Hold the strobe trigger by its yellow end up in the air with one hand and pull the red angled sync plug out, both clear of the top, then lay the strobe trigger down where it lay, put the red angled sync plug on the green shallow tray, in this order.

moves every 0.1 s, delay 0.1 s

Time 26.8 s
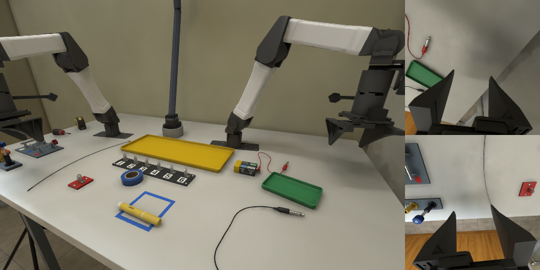C521 R364555388502600501596498472075 L600559374500600501597500474075

hold
R508499497497499499500
R521497492492498497500
R539496490488495496500
R560493490485490494500
R576488489483486493500
R584485489482484493500
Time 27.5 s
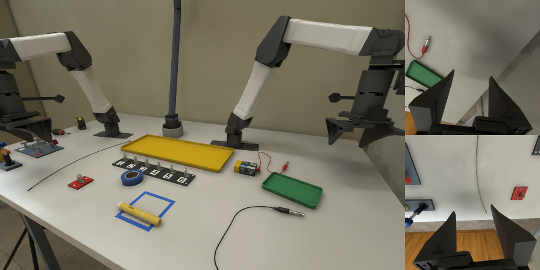C521 R373556387504600496598495478075 L600559374500600501597500474075

R585488490482484492500
R583492493483485492500
R581494495484485491500
R581493496484485491500
R583493492483485492500
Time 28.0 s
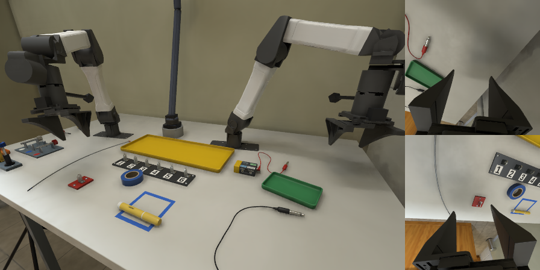C521 R405554385514597481599487506075 L600559374500600501597500474075

R584494487482485494500
R585494485482485494500
R583493487483485494500
R582493488484485495500
R582492487484485495500
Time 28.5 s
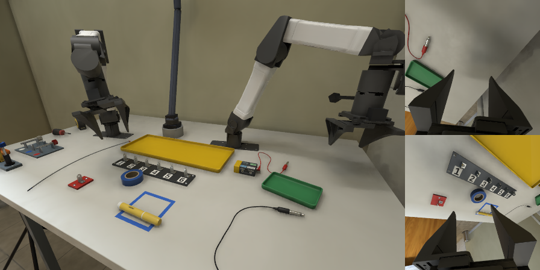C521 R436552385526592470593484532075 L600559374500600501597500474075

R584493484483484495500
R583494484482482495500
R583495486482481496500
R583494487482481496500
R585493488482481496500
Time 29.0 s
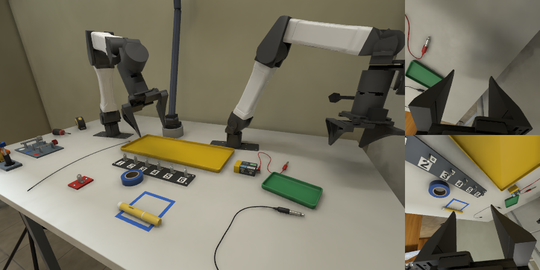C521 R462550384538586465584485553075 L600559374500600501597500474075

R585493490482481495500
R585497490482481495500
R583503490482480495500
R583510490483479494500
R582516492484478494500
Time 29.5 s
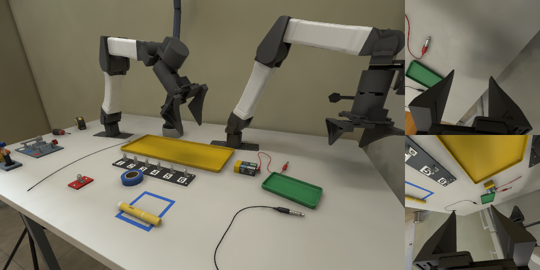C521 R495549383553575461566492575075 L600559374500600501597500474075

R580524493486478494500
R578531494487479494500
R570533496489482494500
R558533498491485495500
R542526500
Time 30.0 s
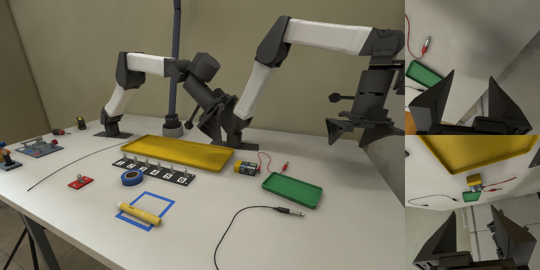C521 R519559381564567464549500587075 L600559374500600501597500474075

R528514500495492497500
hold
hold
R512499499
R511512496499497498500
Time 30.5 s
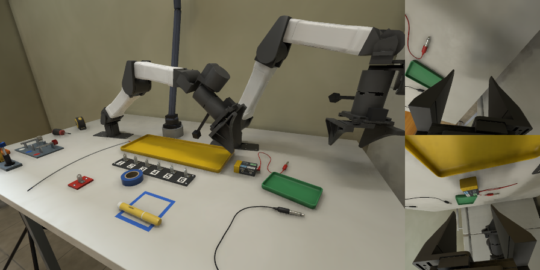C521 R524562380566566464546502589075 L600559374500600501597500474075

R511525492501497499500
R513538489
R514550490502497500500
R508558496504497503500
R504557500504498504500
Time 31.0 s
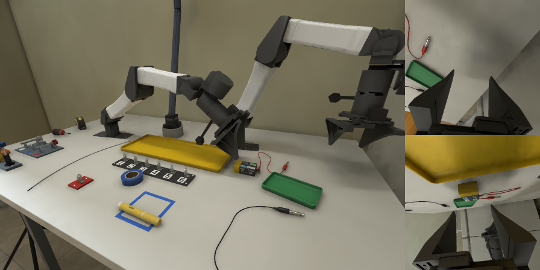C521 R526572378566567466545501589075 L600559374500600501597500474075

R502541501503498502500
R503523500502498500500
hold
hold
R502512500501498499460
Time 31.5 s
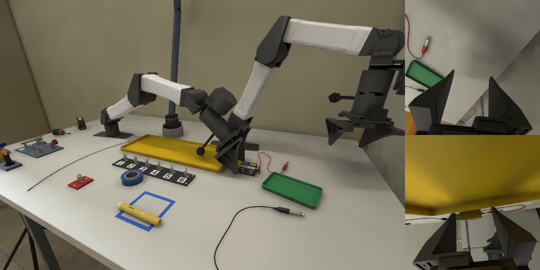C521 R526580379564570468544501590075 L600559374500600501597500474075

R502512499501499499460
R502512499501499499460
R501513500501499500460
R500513500501499500490
R500513500501499500490
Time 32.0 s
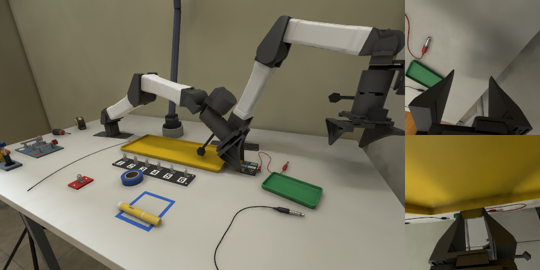C521 R527580379565569467544501590040 L600559374500600501597500474075

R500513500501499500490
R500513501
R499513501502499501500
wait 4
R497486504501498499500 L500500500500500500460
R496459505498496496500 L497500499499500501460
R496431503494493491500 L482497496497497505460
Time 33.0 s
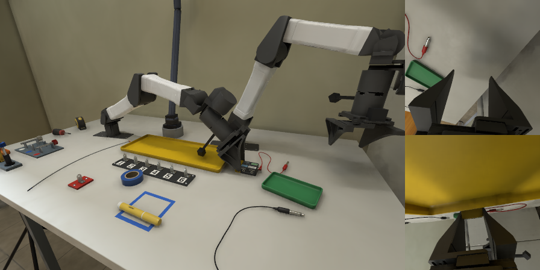C521 R527579378565568467544501590040 L600559374500600501597500474062

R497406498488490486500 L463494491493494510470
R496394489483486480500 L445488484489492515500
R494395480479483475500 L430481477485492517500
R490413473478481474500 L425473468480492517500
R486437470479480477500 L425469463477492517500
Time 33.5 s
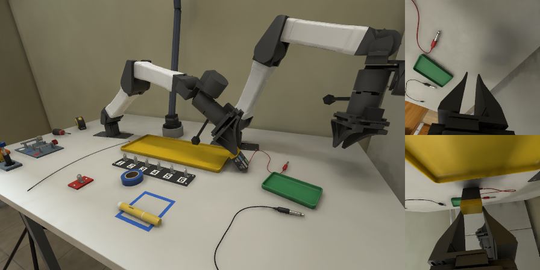C521 R524562380573561469537504593041 L591558371492600495597507478021

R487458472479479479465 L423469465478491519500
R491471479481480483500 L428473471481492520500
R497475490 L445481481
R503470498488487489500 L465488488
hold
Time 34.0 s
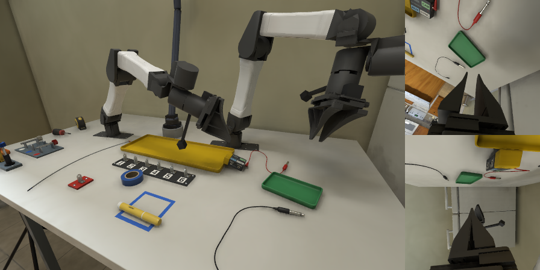C521 R516553369587541474521515596000 L567548360475593472596520481021

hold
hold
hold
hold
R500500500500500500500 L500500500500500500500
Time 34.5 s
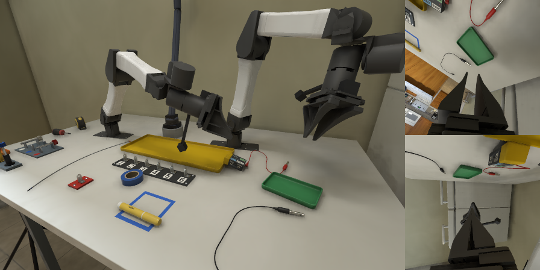C521 R518551369590537477518518597000 L565548359472591470596524483021

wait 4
R495495504503505503540
R492492509506509507540
R489496516509514512540
R488502524512516517540
R489513531514517521528
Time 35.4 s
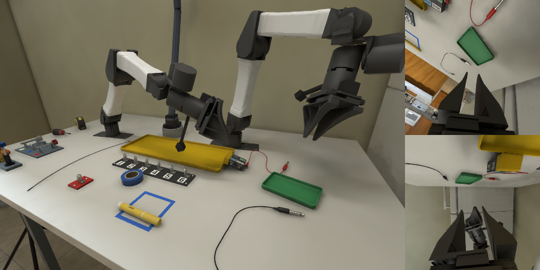C521 R516555370586544474522514597051 L565548359472591470596524483021

R488525533516517524500
R485531532516518526500
R481537531517519527500
R482542529516518527500
R485542529515517525500
